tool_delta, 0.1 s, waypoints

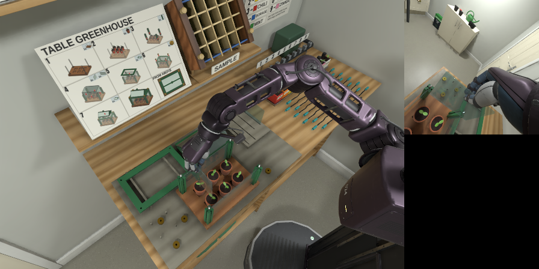R -4 631 356, 1 100 0, -76 0 -65, 0, tips 13 35 104, 20 45 105, 6 45 105, -8 35 49, -17 32 48. Base. Camera 926, 1 80 60, 100 -2 0

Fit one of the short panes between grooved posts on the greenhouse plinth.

R506517504500499501500t502516493i499493496m499493496r500499500l501500500 B500499500
